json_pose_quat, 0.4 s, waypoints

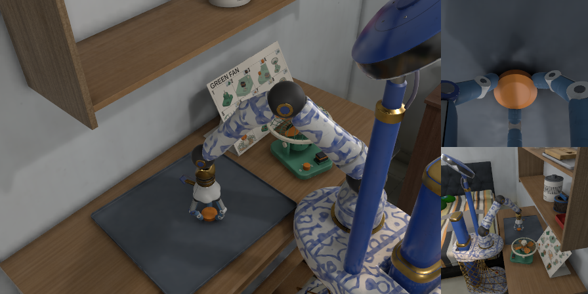R 393 328 19, -1 0 -100, -10 -99 0, 45, tips 0 -29 145, 27 16 145, -27 16 145. Base. Camera -499 849 1190, 64 -41 -65, -58 -82 -4
{"arm": {"position": [0.393, 0.328, 0.019], "rotation": [0.002, 0.999, -0.050, -0.004], "gripper": 0.045, "thumb": [0.000, -0.029, 0.145], "index": [0.027, 0.016, 0.145], "middle": [-0.027, 0.016, 0.145]}, "base": [0.000, 0.000, 0.000]}

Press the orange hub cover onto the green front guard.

{"arm": {"position": [0.397, 0.300, 0.069], "rotation": [0.001, 0.999, -0.046, 0.000], "gripper": 0.030, "thumb": [0.000, 0.008, 0.123], "index": [-0.018, -0.010, 0.109], "middle": [0.018, -0.011, 0.108]}}
